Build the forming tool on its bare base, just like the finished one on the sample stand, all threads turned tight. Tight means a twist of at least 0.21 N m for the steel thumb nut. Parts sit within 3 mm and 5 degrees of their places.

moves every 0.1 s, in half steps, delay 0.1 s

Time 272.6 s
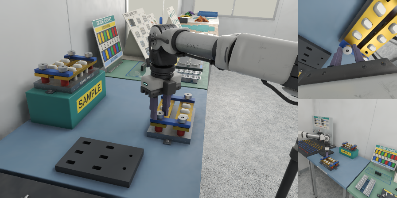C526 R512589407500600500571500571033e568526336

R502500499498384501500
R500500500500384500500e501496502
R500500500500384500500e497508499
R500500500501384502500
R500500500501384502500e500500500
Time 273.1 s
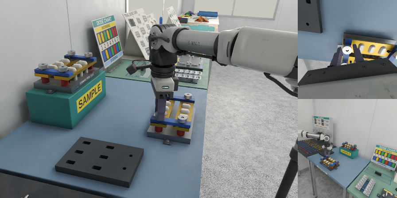C526 R512589407500600500474500597033e569524336

R500500500498384501500e497504499
R500500500500384500500e498502501
R500500500500384500500e497508499
R500500500500384500500
R500500500498390501467e502482506
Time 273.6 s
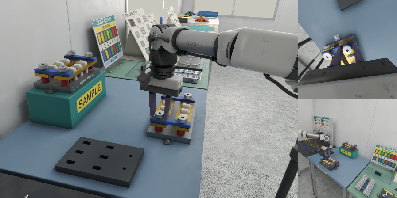C526 R512589407500600500404500526033e569525336

R500500500498424501500
R500500500500462500500
R500500500
R500500500500496500500
hold
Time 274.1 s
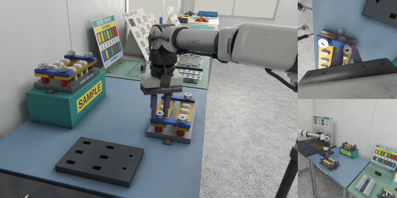C526 R512589407500600499405500470026e569522337

hold
hold
hold
R500500500500548500500
R500500500500594500500
R500500500502614499500
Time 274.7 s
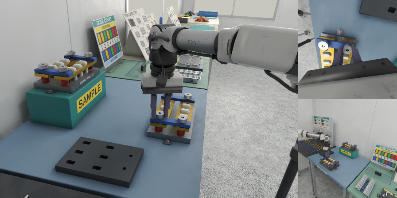C526 R512589407500600499400500491025e569522337

R500500500502616499500
R500500500500616500500e492536494
R498500501499616498500
R498500501499616498500
R498500501499616498500
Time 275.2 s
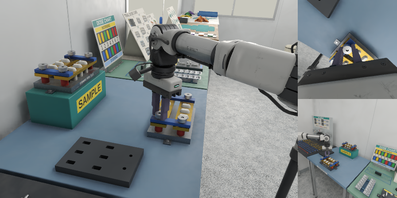C526 R513589407499600499442500581025e567531335

R498500501500616500500e491534499
R498500501500616500500
R498500501499618498500
R498500501499618498500
R498500501499616498500
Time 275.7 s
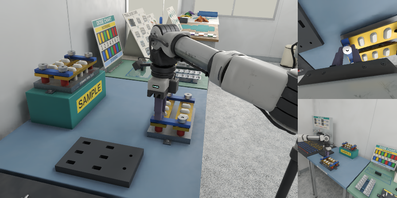C526 R513589407499600499542501591025e566539334

R498500501502616499500
R499500503502616499500
R499500503501616497500e492524502
R499500503499616498500e496506501
R499500503501616497500e502488499
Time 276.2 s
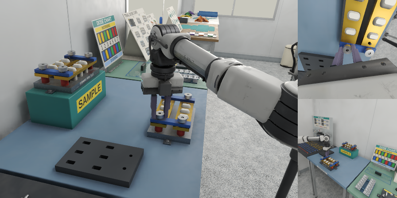C526 R512590407499600499600501510025e565544334

R499500503501616497500
R499500503499618498500
R499500503499618498500e496508501
R501500502499616498500e502488499
R501500502499616498500
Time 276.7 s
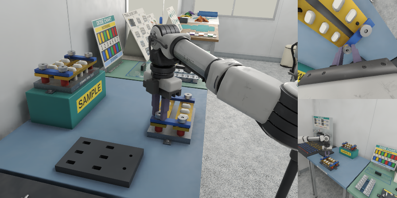C526 R512590407499600500558500419025e565545334

R501500502499616498500
R501500502499616498500
R501500502499610498510
R500500500499572498508
hold
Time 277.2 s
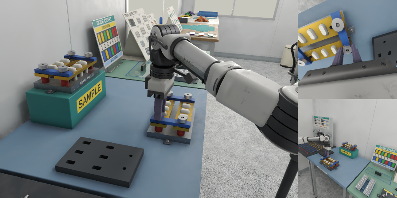C526 R512590407499600500463499407025e564547334

hold
hold
hold
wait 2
R500500500500454500500
R500500500500408500500
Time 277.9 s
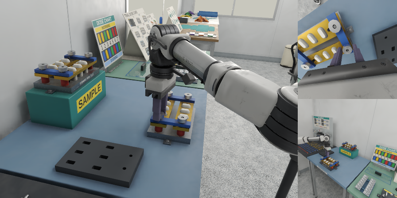C526 R512590407500600500461499408033e564547334

R500500500500386500500
R500500500501384502500
R500500500501384502500
R500500500500384500500
R500500500500384500500
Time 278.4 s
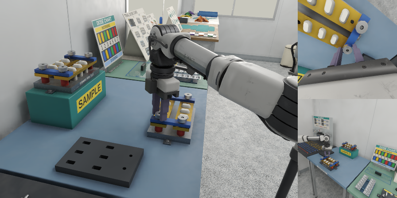C526 R512590407500600500558500419033e565542334

R500500500500382500500
R500500500500382500500
R500500500500384500500
R500500500499384503500
R500500500499384503500
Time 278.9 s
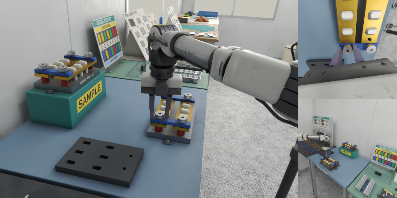C526 R512590407500600500599500510033e566535334

R500500500500384500500
R500500500500384500500
R500498500501384502500
R502500499501384502500
R500500500500384500500e503484503
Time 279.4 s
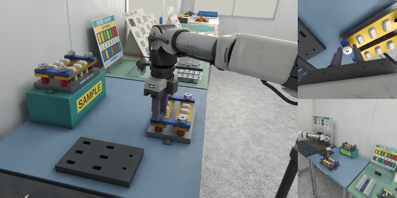C526 R512590407499600500541500591033e568527335

R500500500500384500500e499498503
R500500500500384500500
R500500500498384501500e498502501
R500500500498384501500e496504501
R500500500499384503500e500498500
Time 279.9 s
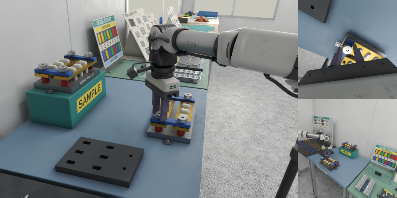C526 R512590407500600499442500581033e569524336

R500500500501384502500e500502500
R500500500501384502500e501498502
R500500500500384500500
R500500500500390500467
R500500500500424500500
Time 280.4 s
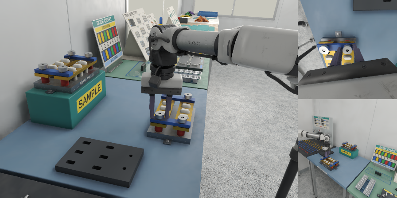C526 R512590407499600500400499490033e569523337

R500500500500462500500
R500500500
hold
R500500500500500500500
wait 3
R500500500500546500500
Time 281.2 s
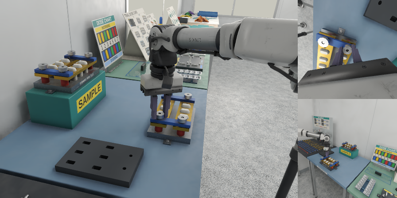C526 R512590407500600500406500465025e570519338

R500500500500594500500e492534490
R500500500500614500500
R500500500500616500500
R500500500499616498500
R500500500499616498500
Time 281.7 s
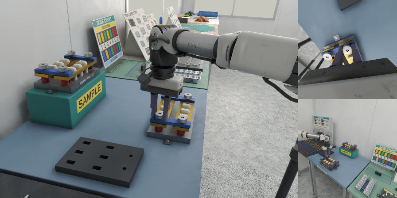C526 R512590407499600500411499546025e569526336

R498500501499616498500e491538492
R498500501499616498500
R498500501499616498500
R498500501499616498500
R498500501499616498500
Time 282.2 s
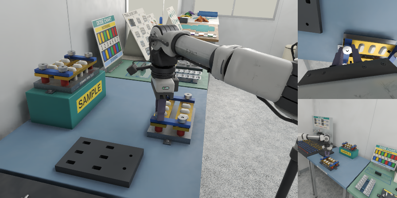C526 R512590407499600499495501600025e567534334

R498500501500616500500
R498500501502616499500e494528500
R498500501501618497500
R499500503501618497500
R499500503502616499500
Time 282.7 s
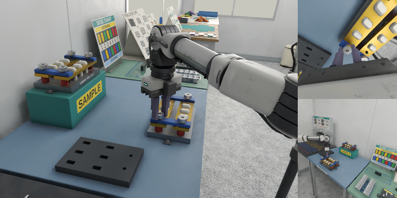C526 R512590407500600499584501554025e565541334

R499500503502616499500
R499500503501616497500
R499500503501616497500e499490503
R499500503499616498500
R499500503499616498500
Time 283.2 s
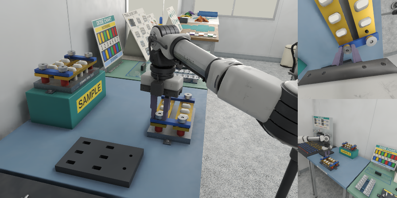C526 R512590407499600500589500454025e565544334

R498500501499616498500
R501500502499618498500e500496500
R501500502499618498500e501482502
R501500502499616498500
R500500500499608498510
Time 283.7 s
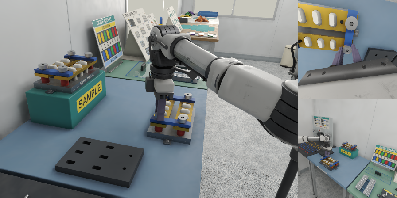C526 R512590407499600500504500400025e565544334

R500500500499570498508
R500498500499528498500
hold
hold
hold
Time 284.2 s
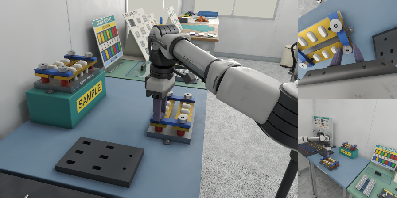C526 R512590407500600499464499407033e564545334

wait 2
R500502500500458500500
R500500500501414502500
R500500500501394502500
R500500500500392500500
R500500500500392500500
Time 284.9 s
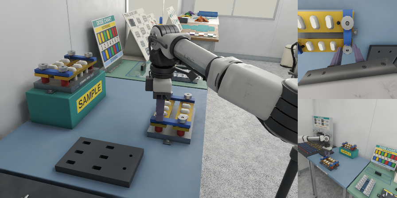C526 R512590407499600500511500401033e565543334

R500500500500392500500
R500500500500392500500
R500500500501392502500
R500500500501394502500
R500500500500394500500
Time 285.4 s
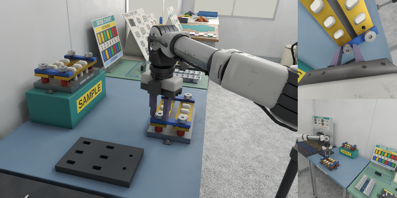C526 R512590407500600500589500454033e566537334

R500500500500392500500
R500500500500392500500
R500500500500392500500
R500500500499392503500
R500500500498394501500
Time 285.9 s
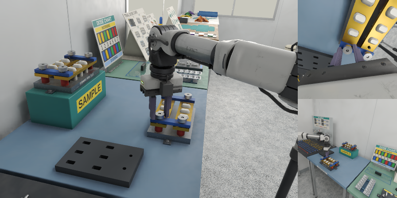C526 R512590407500600500589500547033e568530335

R500498500500394500500
R500500500501392502500e503488503
R502500499501392502500e501506497
R500500500500394500500
R500500500500400500467e501490504
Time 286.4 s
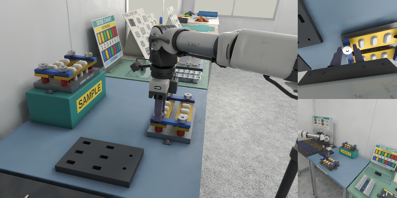C526 R512590407499600500512500599033e569525336

R500500500498430501500
R500500500500464500500e500500500
R500500500500488500500
hold
hold
